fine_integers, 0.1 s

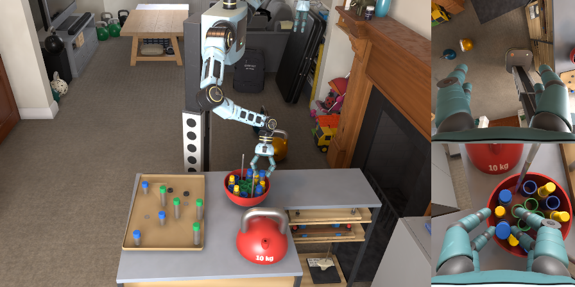R 342 -421 144, 6 -48 -87, -99 -13 0, 38, tips 19 -27 131, 19 27 131, -19 19 132, -19 -20 131. L 367 272 606, 0 0 -100, 0 -100 0, 112, tips 19 66 131, 19 -66 131, -19 -66 131, -19 66 131. Base. Camera 504 -1710 1158, -24 80 -56, 96 30 2
34202,-42098,14372,20695,-18210,5418,3797,1857,-2693,13089,1857,2724,13124,-1857,1925,13163,-1857,-1988,13144,36665,27160,60608,31412,0,-33,11170,1857,6609,13105,1857,-6610,13103,-1857,-6610,13103,-1857,6611,13103,0,0,0

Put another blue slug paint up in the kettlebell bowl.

34293,-42113,13016,20709,-18214,5421,3778,1857,-2652,13089,1857,2705,13124,-1857,809,12775,-1857,-638,12668,36647,27167,60610,31415,0,-37,11170,1857,6609,13105,1857,-6610,13103,-1857,-6610,13103,-1857,6611,13103,12,12,-4
